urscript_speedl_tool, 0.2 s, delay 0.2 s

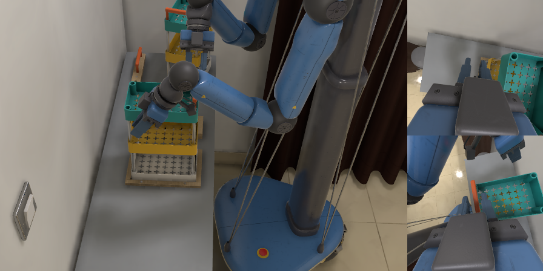R 3 876 1142, -4 73 -68, -100 -1 5, 30. L -151 950 995, -56 83 1, 2 0 100, 22. Base. Camera 1264, 2 70 72, 100 -3 0

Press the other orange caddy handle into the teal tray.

speedl(in_tool([0.003, -0.001, 0.000, -0.01, 0.01, -0.01]), a=5) # right
rq_move(174) # right
speedl(in_tool([0.000, 0.000, 0.000, 0.00, 0.00, 0.00]), a=5) # left
rq_move(195) # left
set_base([0.000, 0.000, 0.00])
